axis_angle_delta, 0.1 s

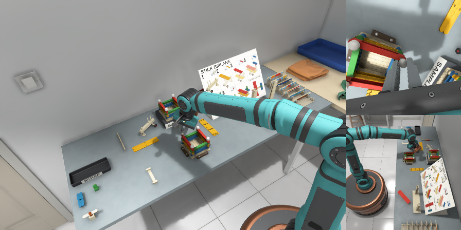R 697 -43 110, 21 2 -98, 94 25 21, 15. Base. Camera 214 519 902, 51 -53 -67, -77 -63 -9

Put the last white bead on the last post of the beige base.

position: 0.1 -0.1 -0.7; gripper: 0.0
base: 0.0 0.0 0.0
